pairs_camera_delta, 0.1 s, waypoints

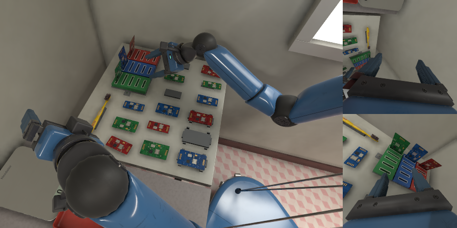R -73 -177 784, -78 15 60, -20 -98 0, 64. L -233 25 428, -63 -29 72, -63 -34 -69, 94. Base. Camera 653, 6 -54 -84

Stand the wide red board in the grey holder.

R: position x=+85 y=-6 z=+20 rotation rx=+27.9 ry=-2.7 rz=-25.9 | L: position x=+0 y=+0 z=-1 | base forward=+0 left=+0 turn_left=+0.0
